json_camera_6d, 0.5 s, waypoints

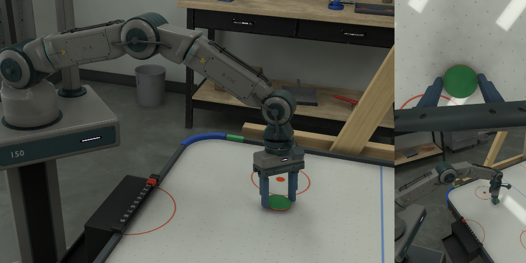R 192 159 1199, 5 95 30, -92 16 -36, 62. Camera 1595, 2 -89 -45
{"arm": {"position": [0.192, 0.159, 1.199], "rotation": [0.391, 0.256, -0.884, -0.919, 0.157, -0.361], "gripper": 0.062}}

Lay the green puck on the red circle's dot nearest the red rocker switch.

{"arm": {"position": [0.193, 0.142, 1.191], "rotation": [0.391, 0.255, -0.884, -0.919, 0.157, -0.361], "gripper": 0.059}}
